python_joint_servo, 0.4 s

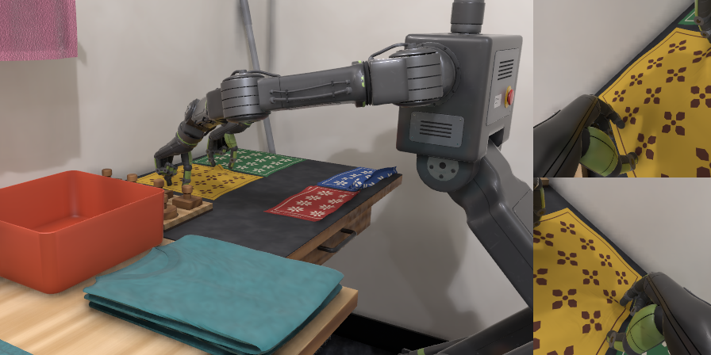R joints 75 3 -82 41 56 -51 35, 686 -12 786, -1 1 -100, 98 19 -1, 26, tips 15 18 125, 15 75 126, 7 44 74, -10 40 66, -21 40 59. L joints 80 30 -98 64 -119 45 -133, 668 197 775, 0 -1 -100, -100 4 0, 25, tips 15 -19 124, 15 -74 126, 6 -43 74, -10 -41 66, -22 -40 59. Torso joints 343. Base. Camera -342 1244 1201, 55 -79 -27, -82 -57 2
right.servo_j([1.311, 0.050, -1.440, 0.721, 0.971, -0.892, 0.617])
right.gripper.move(0.026)
right.move_thumb(0.015, 0.018, 0.125)
right.move_index(0.015, 0.075, 0.126)
right.move_middle(0.007, 0.044, 0.074)
right.move_ring(-0.010, 0.040, 0.066)
right.move_little(-0.021, 0.040, 0.059)
left.servo_j([1.397, 0.526, -1.709, 1.117, -2.077, 0.786, -2.330])
left.gripper.move(0.025)
left.move_thumb(0.015, -0.019, 0.124)
left.move_index(0.015, -0.074, 0.126)
left.move_middle(0.006, -0.043, 0.074)
left.move_ring(-0.010, -0.041, 0.066)
left.move_little(-0.022, -0.040, 0.059)
torso.move(0.343)
base.move(0.000, 0.000, 0.000)

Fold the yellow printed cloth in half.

right.servo_j([1.303, 0.043, -1.439, 0.706, 0.970, -0.882, 0.612])
right.move_middle(0.007, 0.044, 0.073)
right.move_ring(-0.010, 0.041, 0.066)
right.move_little(-0.021, 0.039, 0.059)
left.servo_j([1.387, 0.518, -1.713, 1.102, -2.070, 0.781, -2.339])
left.gripper.move(0.026)
left.move_thumb(0.015, -0.020, 0.124)
left.move_index(0.015, -0.080, 0.126)
left.move_middle(0.006, -0.044, 0.074)
